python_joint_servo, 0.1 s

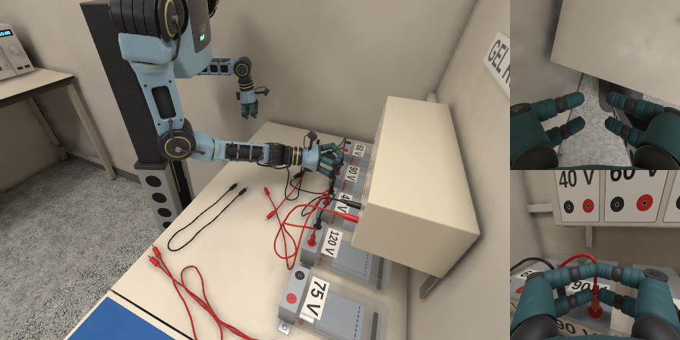R joints -6 -1 -22 77 58 33 33, 542 -129 112, 100 -9 -2, -9 -100 0, 0, tips 19 -4 107, 19 5 107, -19 10 106, -19 -10 106. L joints -47 4 2 137 4 -82 88, 224 247 56, 14 -1 -99, -6 -100 0, 24, tips 19 20 109, 19 -20 109, -19 -20 109, -19 20 109. Torso joints 884. Base. Camera 312 -768 580, -6 78 -63, 100 7 -2
right.servo_j([-0.111, -0.014, -0.389, 1.351, 1.016, 0.569, 0.582])
right.gripper.move(0.000)
right.move_thumb(0.019, -0.004, 0.107)
right.move_index(0.019, 0.005, 0.107)
right.move_middle(-0.019, 0.010, 0.106)
right.move_ring(-0.019, -0.010, 0.106)
left.servo_j([-0.820, 0.062, 0.034, 2.384, 0.076, -1.426, 1.533])
left.gripper.move(0.024)
left.move_thumb(0.019, 0.020, 0.109)
left.move_index(0.019, -0.020, 0.109)
left.move_middle(-0.019, -0.020, 0.109)
left.move_ring(-0.019, 0.020, 0.109)
torso.move(0.884)
base.move(0.000, 0.000, 0.000)

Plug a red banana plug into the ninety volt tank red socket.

right.servo_j([-0.103, -0.011, -0.396, 1.331, 1.011, 0.579, 0.597])
right.move_thumb(0.019, 0.009, 0.093)
right.move_index(0.019, -0.015, 0.084)
right.move_middle(-0.019, -0.011, 0.085)
right.move_ring(-0.019, 0.011, 0.085)
left.servo_j([-0.818, 0.062, 0.033, 2.384, 0.075, -1.429, 1.533])
left.move_middle(-0.019, -0.021, 0.109)
left.move_ring(-0.019, 0.021, 0.109)
